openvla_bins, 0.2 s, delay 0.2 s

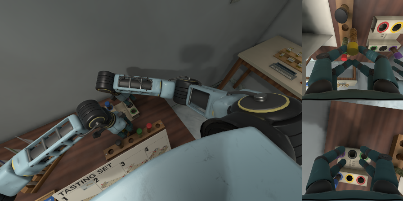R -119 -16 673, 23 24 94, 66 68 -33, 33, tips 19 -24 131, 19 25 131, -19 24 131, -19 -24 131. L -111 116 561, 28 34 90, -56 -70 44, 21, tips 19 18 130, 19 -19 131, -19 -7 127, -19 5 126. Base. Camera 1472, 0 -54 -84

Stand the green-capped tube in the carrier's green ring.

137 143 118 116 119 152 76 128 128 128 128 128 128 128 128 128 128 128 128 107 106 143 128 117 112 14 128 129 128 128 127 129 128 126 128 128 129 128 128 128 128
